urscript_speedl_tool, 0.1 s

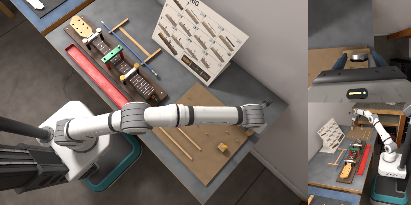R 396 801 162, 40 91 8, 68 -24 -70, 79. Camera 891, -2 95 31, 100 2 0

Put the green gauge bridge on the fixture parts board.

speedl(in_tool([0.063, 0.043, -0.180, 0.00, 0.00, 0.00]), a=5)
rq_move(73)
